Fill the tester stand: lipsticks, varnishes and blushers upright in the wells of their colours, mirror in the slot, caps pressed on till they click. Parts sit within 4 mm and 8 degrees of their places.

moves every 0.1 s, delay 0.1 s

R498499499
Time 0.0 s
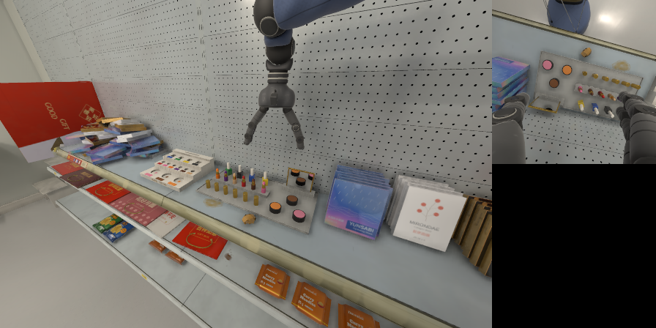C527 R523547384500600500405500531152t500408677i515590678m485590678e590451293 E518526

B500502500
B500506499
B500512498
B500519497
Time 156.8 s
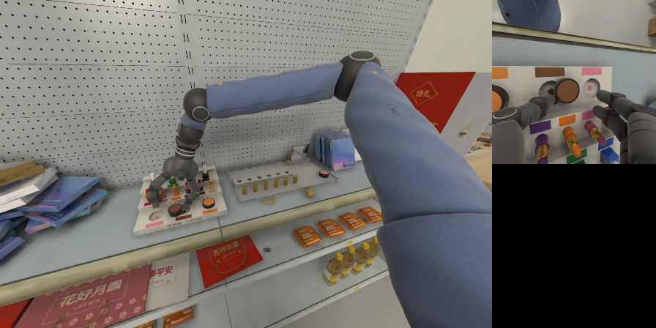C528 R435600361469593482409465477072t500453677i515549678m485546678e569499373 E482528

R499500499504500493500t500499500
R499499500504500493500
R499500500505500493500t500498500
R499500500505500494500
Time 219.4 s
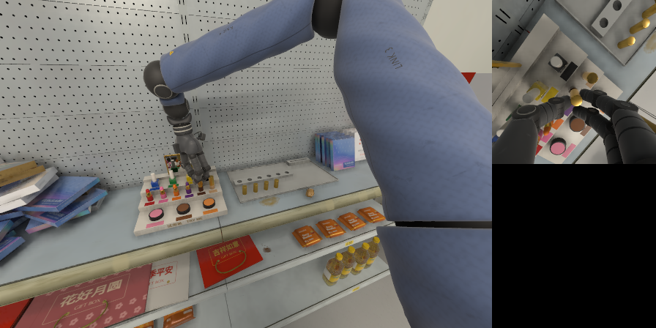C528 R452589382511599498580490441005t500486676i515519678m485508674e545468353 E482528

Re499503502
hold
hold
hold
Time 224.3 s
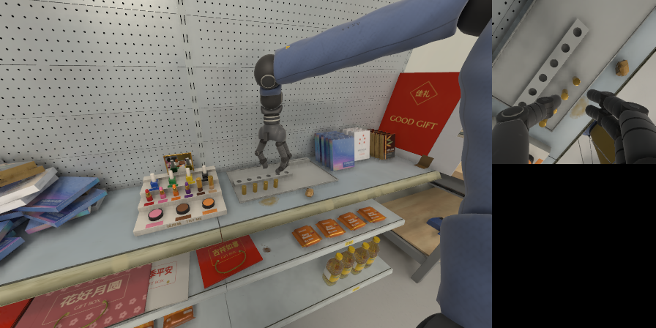C528 R530586399509600496581491442044t500466677i515532678m485532678e610471340 E482528

R504514500
R501508498
R499503498
hold
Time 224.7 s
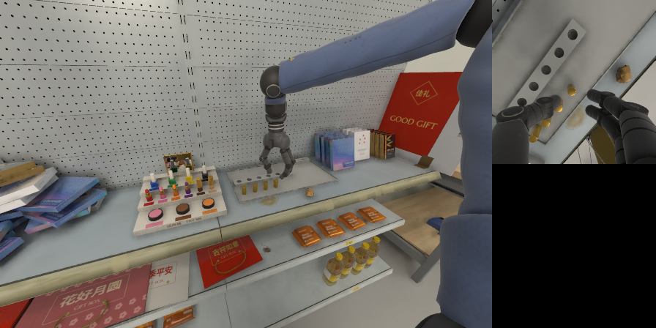C528 R532592399509599496581490442044t500466677i515532678m485532678e611474342 E482528

hold
hold
hold
R499507499501500501500t500509500i500491500m500492500
R498515500502500502500t500512500i500487500m500488500
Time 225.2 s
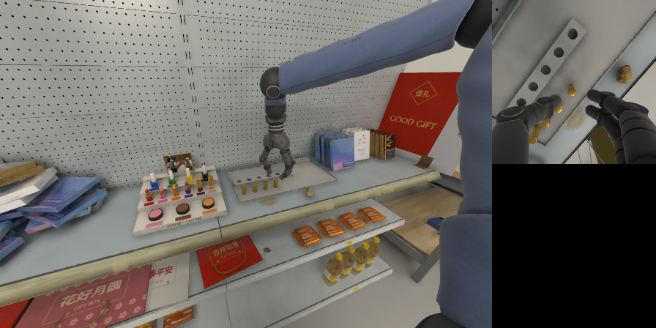C528 R532593400509600497581491442041t500467677i515531678m485531678e612475342 E482528

R498520500t500512500i500487500m500488500
R498520500501500501500t500511500i500489500m500488500e506517511
R498516499t500504499i500497499m500497499e507519512
R499511498t500503500i500496500m500497500e508519510
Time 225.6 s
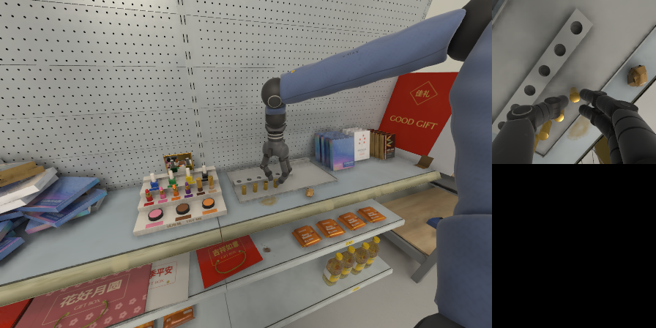C528 R532602400507600498581493441014t500481677i515518679m485518678e614481346 E482528

R499506498t500503499i500496499m500498500e505513507
R499503499t500508497i500492497m500494498
R499500499t500513495i500489496m500491497
Rt500513495i500489496m500491497
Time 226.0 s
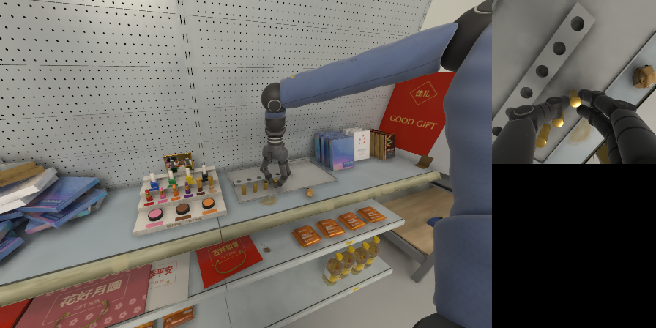C528 R531604400507600498581493441009t500483676i515517678m485513676e615484348 E482528

Ri500488496m500494498
Ri500487495
Rt500509496
Rt500508497i500487495
R499497498m500501500
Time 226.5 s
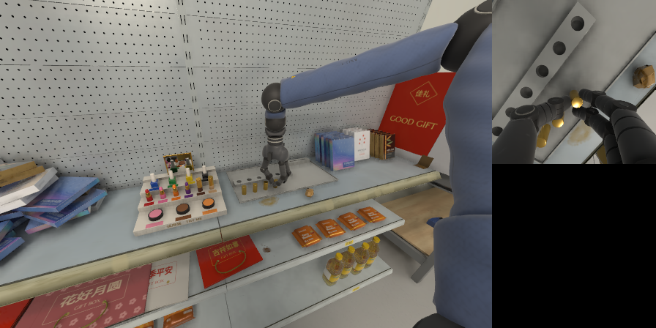C528 R531604400507600498581493441005t500485675i515518678m485507675e615484348 E482528

R499494498
R499490499t500508497
R499487499i500488496
R500489499
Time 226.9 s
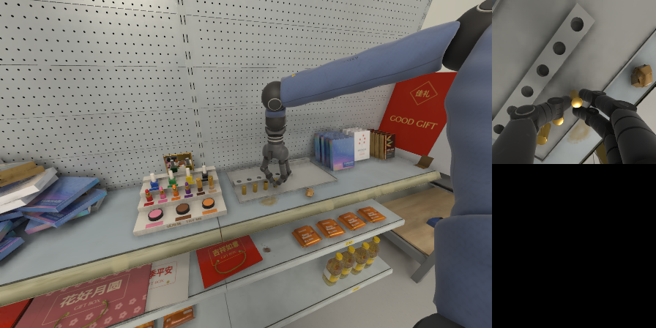C528 R531601400507600498581493441006t500485676i515517678m485508675e615483347 E482528

R500492499
hold
hold
hold
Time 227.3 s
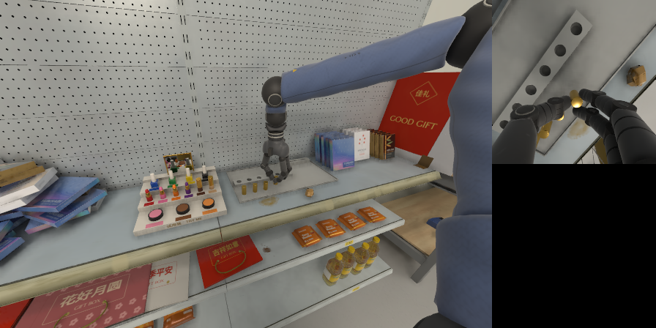C528 R531599400507600498581493441006t500485676i515518679m485508675e615482346 E482528

R498492498t500509497i500486495m500499500
R496485497
R489475496t500510496i500485494m500498500
R480469494500500499500i500484494e482483496
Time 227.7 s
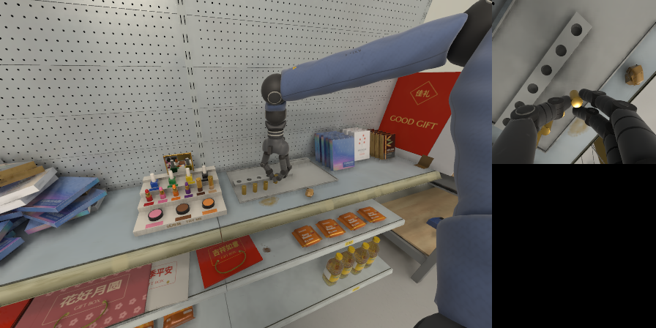C528 R530595400507600498581493441005t500485676i515518679m485508675e614480345 E482528

R468468492m500498500e471479499
R458470490t500510496e465480502
R453476488499500499500
R451481487499500499500
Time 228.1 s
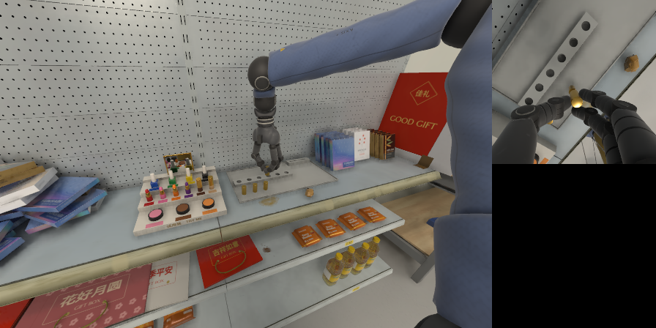C528 R516583397508600498581492441004t500485676i515518679m485506675e600470345 E482528

R450485488
R449487488e459491507
R449490487499500500500e458492506
R448491486
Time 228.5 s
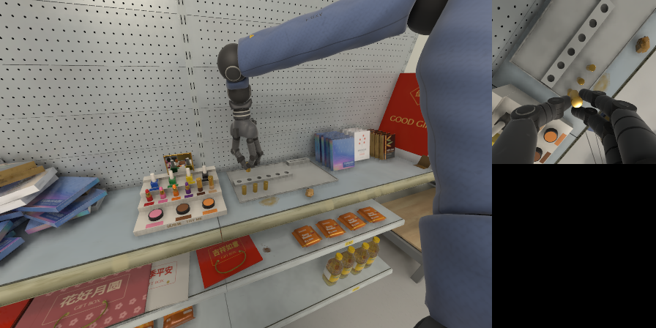C528 R495577392510600498581491441004t500485676i515518679m485506675e581465347 E482528

R448494486499500500500
R448495487e453491500
R449497487500500500500e449486493
R448498486500500500500e451492496
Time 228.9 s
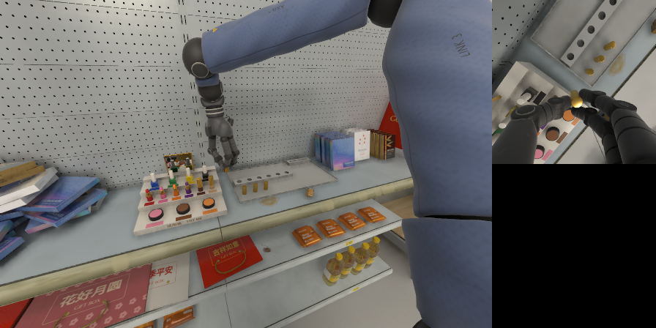C528 R473575386511599496580489441004t500485676i515518679m485506675e561461346 E482528

R449500487500500500500e455501502
R450503488e456505504
R455505489500500500500
R461506490
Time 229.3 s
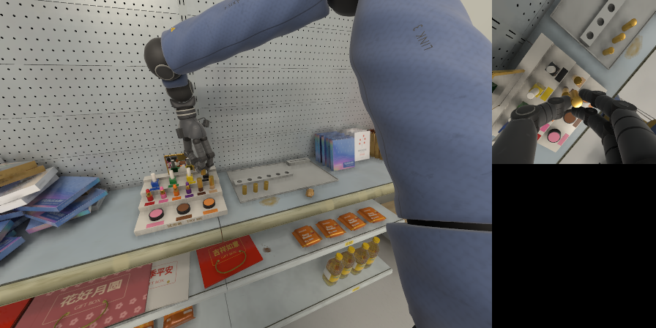C528 R452576381512599496580488442004t500485676i515518679m485506675e542461346 E482528

R472508492499500500500
R482511494
R491511497
R497508498
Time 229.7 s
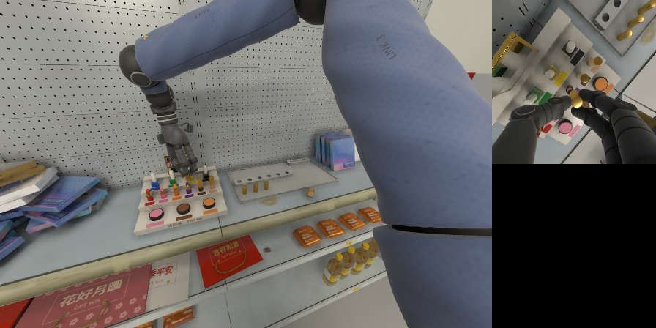C528 R442580379513599495580487442004t500485676i515517679m485506675e534465348 E482528

R499503499
hold
hold
hold
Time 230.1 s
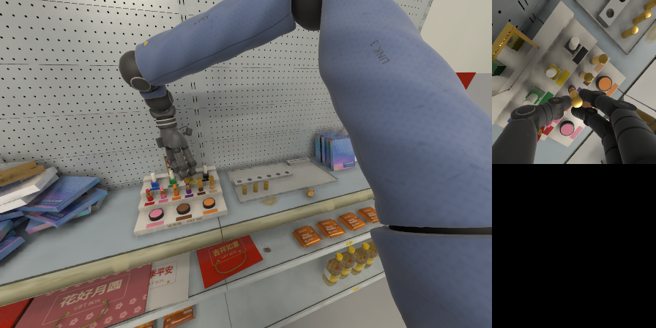C528 R441582379512599495580487442004t500485676i515517679m485506675e534465349 E482528

hold
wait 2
R500499498501500501500
R500500498502500501500
R500504498
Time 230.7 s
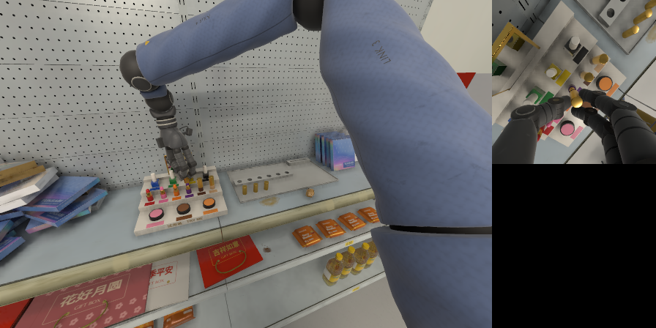C528 R442582379511599496580489442004t500485676i515517679m485506675e535465349 E482528

R499507499
R499509499
R499509499
R499509499t500509497i500483494
